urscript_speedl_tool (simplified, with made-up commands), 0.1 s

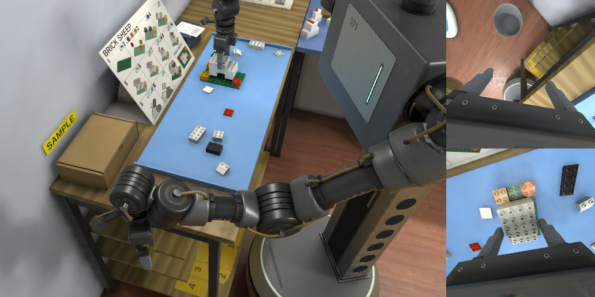R 28 832 1194, 0 100 0, 31 0 95, 74. L -157 814 430, 0 100 0, -18 0 98, 110. Base. Camera 927, 2 75 67, 100 -3 0

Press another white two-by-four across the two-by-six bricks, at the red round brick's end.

right: speedl(in_tool([0.000, -0.059, -0.107, 0.00, 0.00, 0.04]), a=5)
right: rq_move(83)
left: speedl(in_tool([0.000, 0.000, 0.000, 0.00, 0.00, 0.00]), a=5)
left: rq_move(0)
set_base([0.000, 0.000, 0.00])
